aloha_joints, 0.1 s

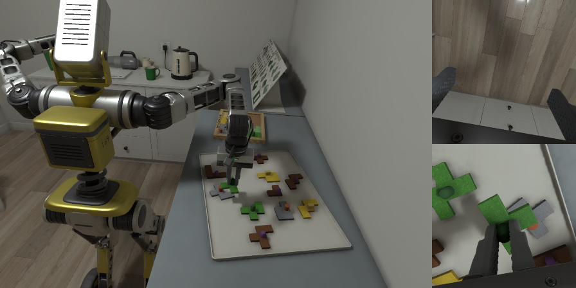R joints 99 44 82 132 84 87 4, -39 -482 86, -1 0 -100, 0 100 0, 14. L joints 116 48 -102 91 -73 97 -138, 469 254 195, 0 0 -100, 0 100 0, 110. Torso joints 368. Base. Camera -693 -462 644, 84 5 -54, 9 -99 4
[2.020, 0.837, -1.777, 1.581, -1.272, 1.698, -2.408, 1.00, 1.720, 0.764, 1.426, 2.304, 1.465, 1.522, 0.067, 0.13, 0.368, 0.000, 0.000, 0.000]

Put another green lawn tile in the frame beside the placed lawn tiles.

[2.020, 0.837, -1.777, 1.583, -1.272, 1.698, -2.408, 1.00, 1.703, 0.554, 1.468, 2.295, 1.464, 1.526, 0.324, 0.00, 0.368, 0.000, 0.000, 0.000]
